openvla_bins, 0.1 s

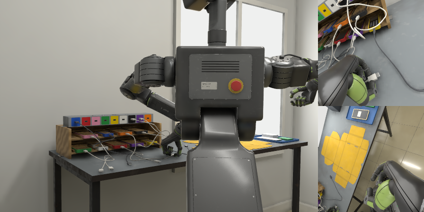R 639 -26 1498, -91 41 3, 35 75 57, 8, tips 17 30 107, 18 64 108, 6 44 74, -10 40 66, -21 39 59. L 64 241 1441, 8 98 20, 84 4 -53, 4, tips 18 -33 106, 18 -59 108, 6 -43 69, -9 -40 61, -21 -40 56. Base. Camera 303, 1 -100 -5

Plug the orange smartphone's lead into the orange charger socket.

128 128 128 128 128 128 23 128 128 128 128 128 128 128 128 128 128 128 128 128 128 128 128 124 128 128 128 128 0 128 129 129 128 128 128 128 128 127 128 128 126 128 127 127 128 128 128
